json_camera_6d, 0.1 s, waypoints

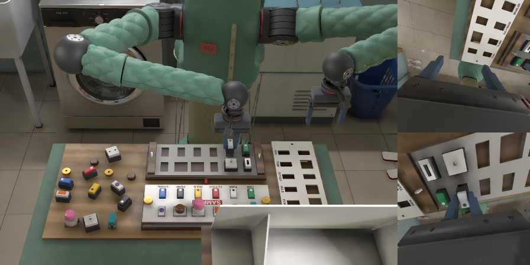R 103 41 1664, -1 73 68, -100 0 -2, 23. L 396 -37 1589, -2 73 68, -100 0 -2, 90. Base. Camera 1232, 2 -73 -68
{"right": {"position": [0.103, 0.041, 1.664], "rotation": [0.017, 0.684, -0.729, -1.000, 0.001, -0.022], "gripper": 0.023}, "left": {"position": [0.396, -0.037, 1.589], "rotation": [0.017, 0.685, -0.728, -1.000, 0.000, -0.024], "gripper": 0.090}, "base": [0.000, 0.000, 0.000]}

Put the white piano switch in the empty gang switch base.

{"right": {"position": [0.103, 0.047, 1.669], "rotation": [0.028, 0.682, -0.731, -1.000, 0.011, -0.029], "gripper": 0.014}, "left": {"position": [0.396, -0.038, 1.589], "rotation": [0.011, 0.680, -0.734, -1.000, -0.007, -0.022], "gripper": 0.090}, "base": [0.000, 0.001, 0.001]}
